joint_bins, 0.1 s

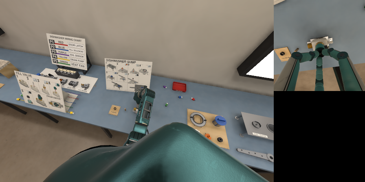R joints 63 20 81 30 -75 129, 334 -384 944, 0 0 -100, -98 22 0, 12, tips 0 -10 148, 15 9 151, -14 8 150. Torso joints 832. Base. Head -49 54. Camera 77 -53 1716, 38 -44 -81, -75 -66 0

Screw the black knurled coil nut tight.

128 128 128 128 128 129 35 128 128 128 128 128 128 128 128 128 128 128 128 128 128 128
